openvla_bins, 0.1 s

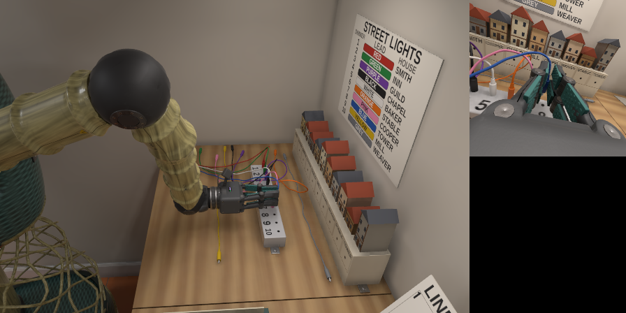R 104 110 943, 100 -3 6, 7 56 -83, 10. Base. Camera 718, 1 -83 -55

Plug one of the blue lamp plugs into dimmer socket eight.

128 128 128 128 128 128 0 128 128 128
